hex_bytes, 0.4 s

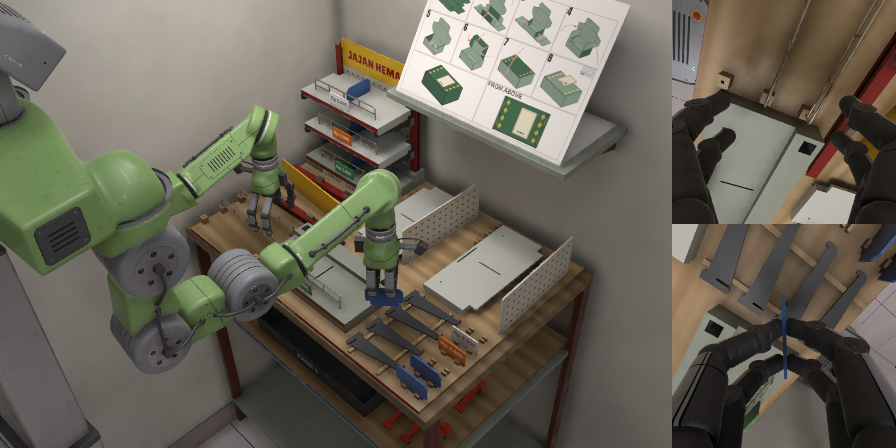R 29 1083 1076, 1 100 -1, -19 -1 -98, 0, tips 18 -6 146, 18 7 146, -18 7 146, -18 -6 146. L -222 1110 1370, 0 100 0, 43 0 90, 93, tips 18 55 147, 18 -54 147, -18 -54 147, -18 54 147. Base. Camera 2062, -4 64 77, 100 6 0

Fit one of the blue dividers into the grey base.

5115867D68017FD29DFFF8008008008008008008008008008008008007FC7FE80380080080000080089A80180075F7F880075F7F88008A17F8800800800
